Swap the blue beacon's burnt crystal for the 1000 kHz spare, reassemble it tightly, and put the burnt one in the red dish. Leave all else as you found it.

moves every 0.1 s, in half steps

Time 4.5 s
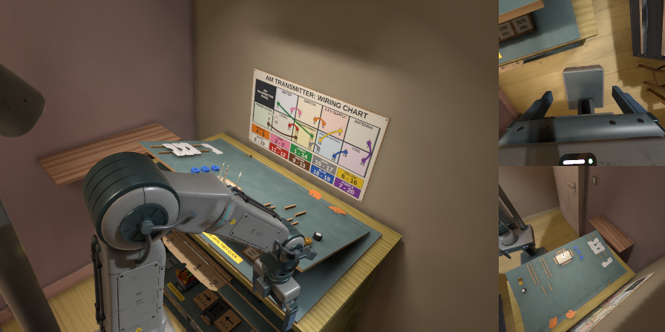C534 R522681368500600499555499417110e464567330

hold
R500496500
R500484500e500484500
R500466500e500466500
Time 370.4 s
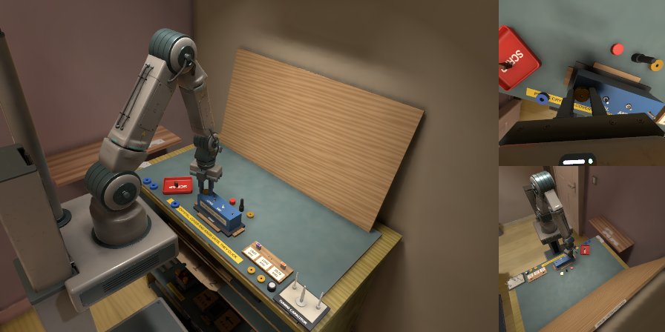C534 R470700498499600499589500454026e452560470

R500498502501618498500
R500498502502620500500
R500498502502620500500
R500498502500620500500
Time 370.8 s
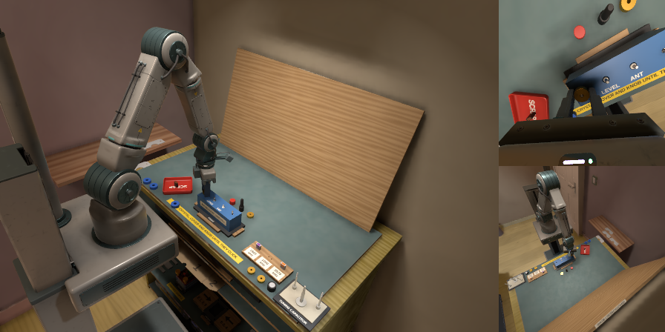C534 R470700498500600500524500403026e446560474

R502498501500618500500
R502498501502618500500
R502498500502618500500
R500498500500620502500
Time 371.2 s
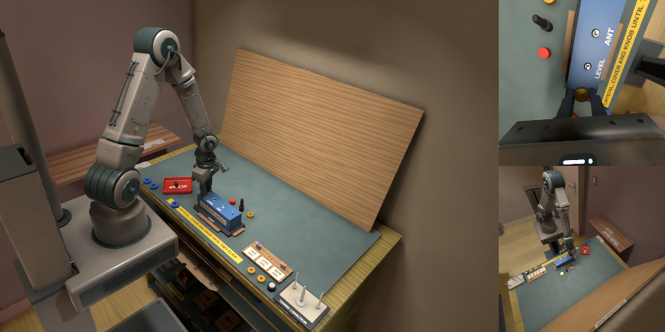C534 R470700498500600499443500418026e440561479

R500498500502620501500
R500498500502620501500
R500498500500618500500
R500498500500618500500
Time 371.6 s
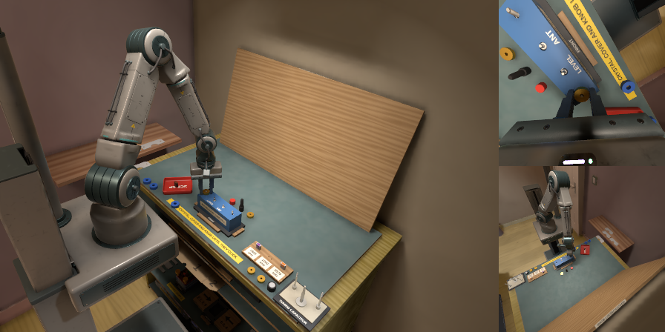C534 R470700498500600500401500489026e433562484

R500498500500616502500
R500498500500582502500
R500498500500536502500
hold
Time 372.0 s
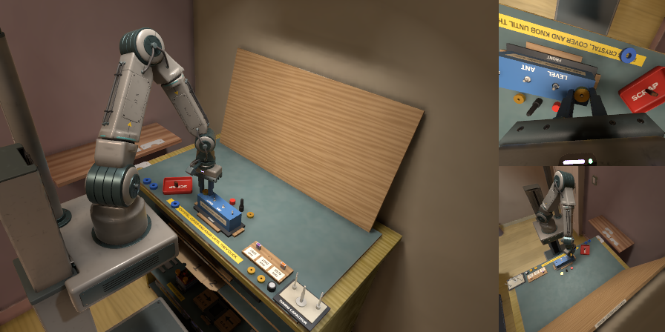C534 R470700498501600500410501544026e428564488

hold
R500498500500500500511
hold
hold
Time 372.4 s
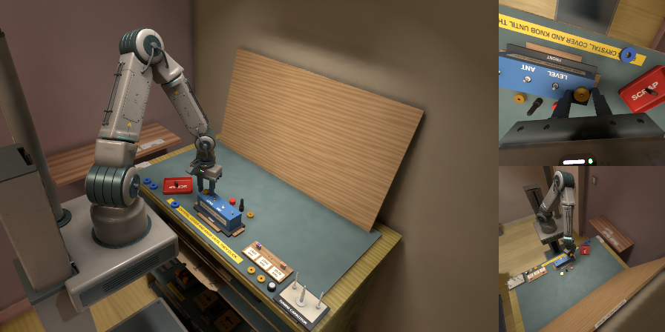C534 R470700498501600500410501544037e428564488

hold
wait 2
R500480498
R500462498
R501466498500488500500
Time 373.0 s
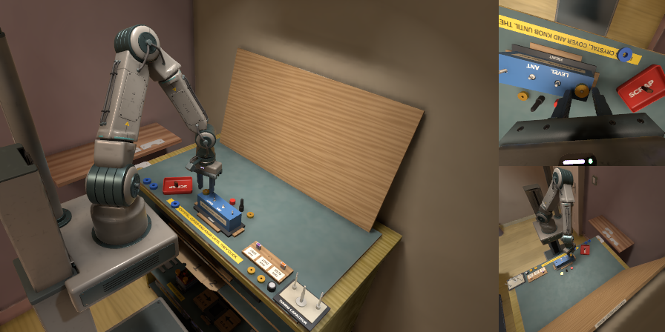C534 R470695498501600500410500544037e425562485

R508486498500470500500
R526498496500436500500
R541500490500404500500
R556500485500384498500
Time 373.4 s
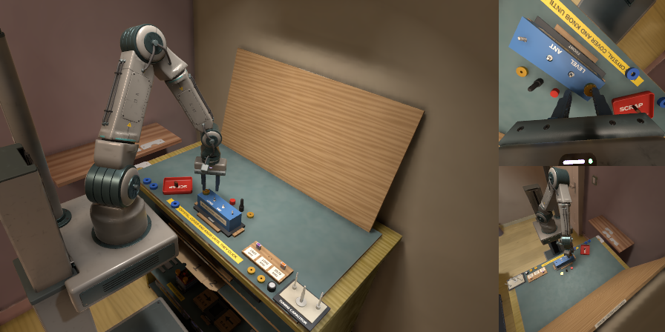C534 R476695496500600500400500493037e431560482

R566500484500380498500
R572500483500380498500
R572498481500382500500
R572498481500382500500
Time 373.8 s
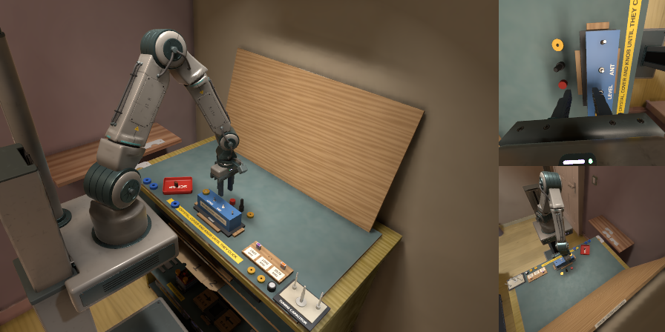C534 R490695493500600500439500421037e445561476

R572500481500380498500
R572502481500380498500
R570512482500382498500
R566544484500382500500
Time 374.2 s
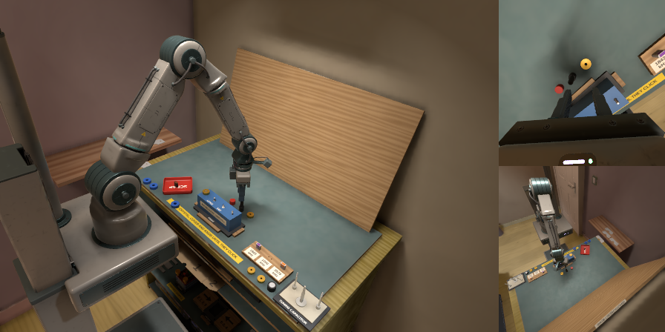C534 R505696489500600500519500402037e459563468

R560576486500384500500
R547584489500398498500
R529570493500418498500
R512540497500452498500
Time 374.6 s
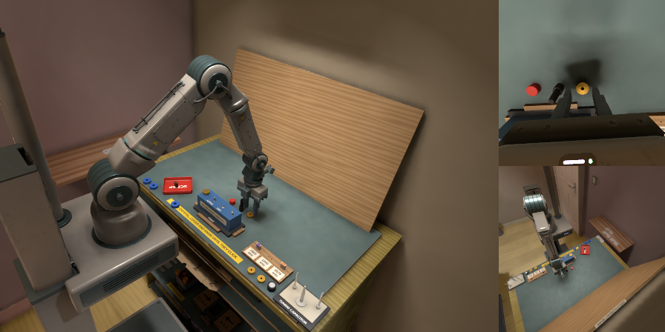C534 R513712487500600500576500435037e476574465

R504514499500482500500
R500500500
hold
R498502500
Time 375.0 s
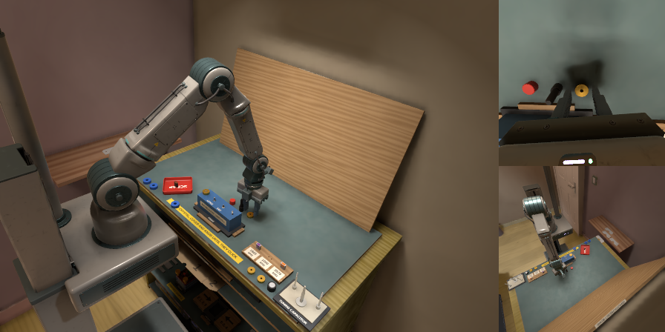C534 R513713487500600500578500437037e478576465

R500510500
R500520500
R500526500
R500524500
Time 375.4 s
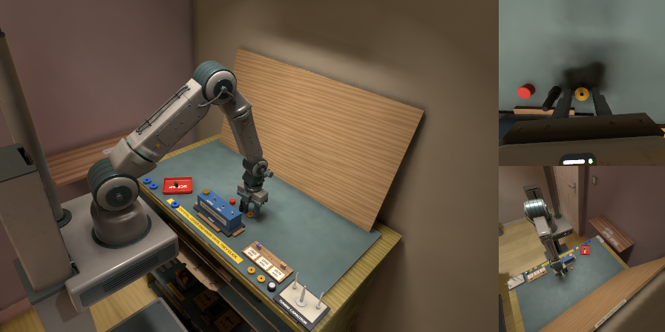C534 R513717487500600500578500437037e480578466

R500514500
hold
hold
R500498500500500500462
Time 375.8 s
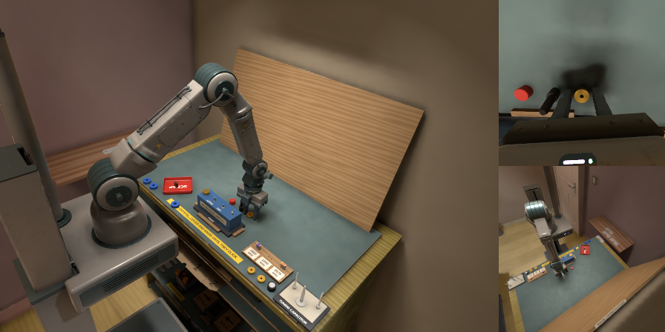C534 R513718487500600500578500437037e480579467

hold
R500500500
hold
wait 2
R500468500
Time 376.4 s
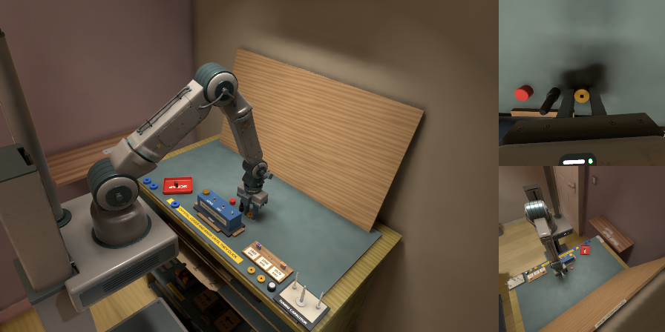C534 R513718487500600500578500437026e480579467

R498432500500494500500
R495400497500464498500
R492392492500430500500
R489414486500400500500
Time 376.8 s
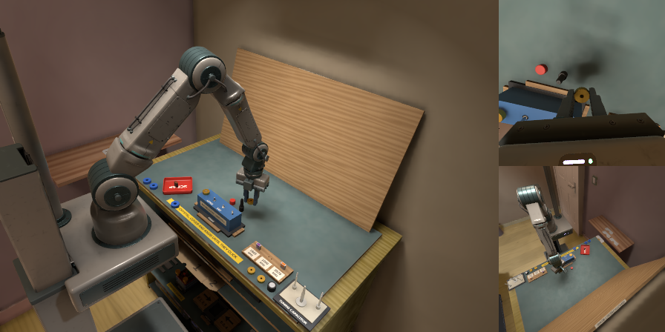C534 R512698487500600500594500466026e472567459

R481450480498384500500
R476482475498376500500
R471494474498376500500
R468500469500376500500
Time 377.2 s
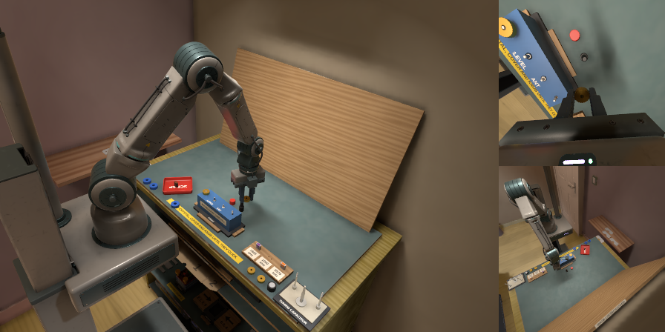C534 R507694482500600500586500550026e471562447

R466500467500374500500
R466500467500374500500
R468500469498376500500
R471502472498376500500
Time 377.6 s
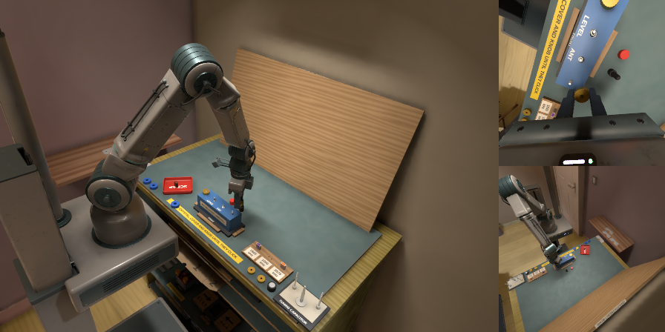C534 R500693475500600500515500599026e472561437

R474502475500376500500
R479502480500378500500
R486502485500386500500
R492508494498422500500
